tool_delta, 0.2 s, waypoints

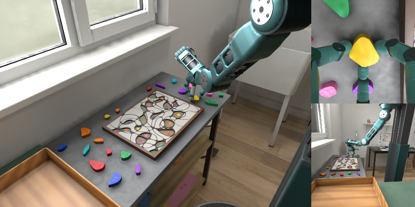R 189 651 967, 0 100 0, -99 0 -16, 39, tips 0 -28 153, 24 14 153, -24 14 152. Base. Camera 1447, 0 58 81, 100 1 0

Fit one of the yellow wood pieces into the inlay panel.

R500500494500500500485t500505499i494497498m505497498 B500500500
